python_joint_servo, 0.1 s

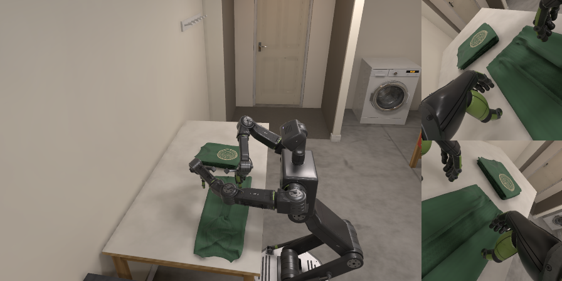R joints 119 14 -114 123 -78 97 -8, 343 -104 90, -1 4 -100, 31 -95 -4, 53, tips 15 13 125, 21 81 126, 4 81 126, -13 81 121, -28 84 110. L joints 86 -4 -75 43 103 -76 -54, 552 -102 86, 1 6 -100, 12 99 6, 54, tips 15 -12 124, 21 -81 125, 4 -82 125, -12 -82 122, -28 -84 109. Torso joints 315. Base. Camera 181 1294 1201, 20 -85 -49, -98 -19 -6
right.servo_j([2.084, 0.248, -1.982, 2.148, -1.363, 1.692, -0.143])
right.gripper.move(0.053)
right.move_thumb(0.015, 0.013, 0.125)
right.move_index(0.021, 0.081, 0.126)
right.move_middle(0.004, 0.081, 0.126)
right.move_ring(-0.013, 0.081, 0.121)
right.move_little(-0.028, 0.084, 0.110)
left.servo_j([1.501, -0.062, -1.307, 0.743, 1.789, -1.335, -0.938])
left.gripper.move(0.054)
left.move_thumb(0.015, -0.012, 0.124)
left.move_index(0.021, -0.081, 0.125)
left.move_middle(0.004, -0.082, 0.125)
left.move_ring(-0.012, -0.082, 0.122)
left.move_little(-0.028, -0.084, 0.109)
torso.move(0.315)
base.move(0.000, 0.000, 0.000)

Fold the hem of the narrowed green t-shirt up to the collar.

right.servo_j([2.084, 0.251, -1.982, 2.151, -1.364, 1.691, -0.142])
right.gripper.move(0.054)
right.move_thumb(0.015, 0.012, 0.125)
right.move_ring(-0.013, 0.082, 0.121)
left.servo_j([1.501, -0.064, -1.307, 0.742, 1.789, -1.335, -0.938])
left.gripper.move(0.055)
left.move_little(-0.028, -0.085, 0.109)
base.move(-0.001, -0.002, 0.000)
